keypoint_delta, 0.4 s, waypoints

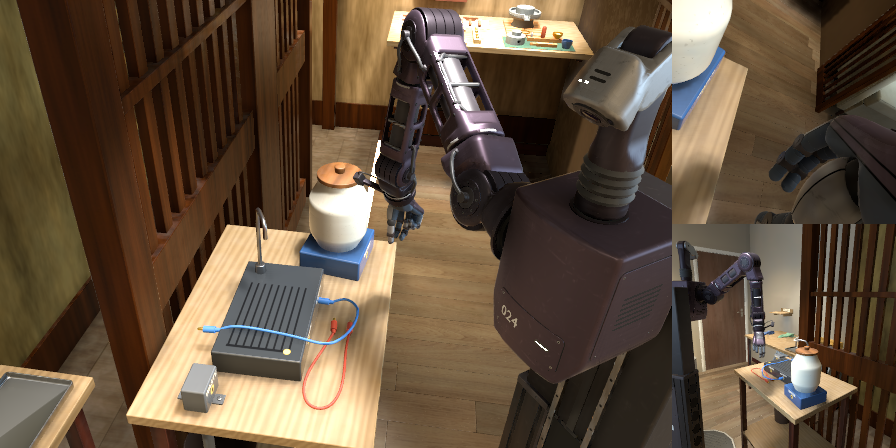R 146 760 1062, -13 97 -22, 54 26 80, 24, tips 13 21 104, 20 57 105, 5 58 105, -8 34 55, -18 33 50. Base. Camera 980, 1 57 82, 100 -2 0

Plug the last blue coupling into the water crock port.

R382530426456500563440486564t500500500i500500500m500500500l500500500 B500500500
